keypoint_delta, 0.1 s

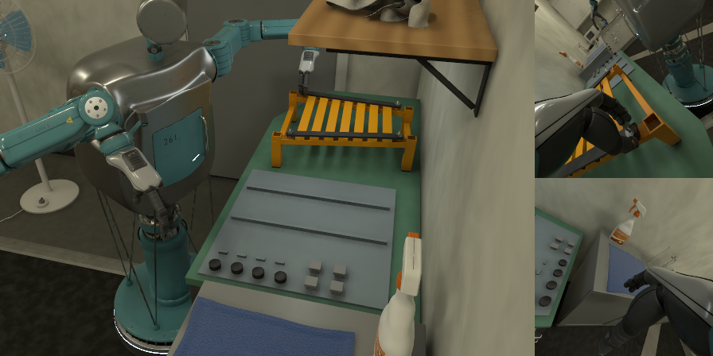R -238 589 741, 0 100 0, 69 0 -73, 96, tips 15 -12 123, 21 106 124, 4 106 125. L 132 712 1619, 0 100 0, 16 0 99, 32, tips 15 -24 125, 24 -69 126, 7 -72 126. Base. Camera 852, 0 57 82, 100 1 0

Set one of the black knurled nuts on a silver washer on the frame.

R500500500i500500500 L500498500501500504499500496t500501500i500498500m500501500 B500500500
